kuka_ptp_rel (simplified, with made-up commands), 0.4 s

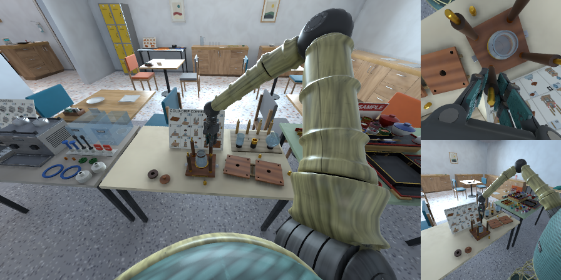R joints 134 36 17 106 -57 -45 -74, 720 -345 178, 1 1 -100, 95 31 1, 22. Torso joints 634. Base. Head -27 41. Camera 126 -39 771, 67 -34 -66, -45 -89 0

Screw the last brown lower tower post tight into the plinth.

PTP_REL {A1 -0.40, A2 0.08, A3 0.06, A4 -0.53, A5 0.06, A6 -0.04, A7 -0.38}
GRIP(0.3)
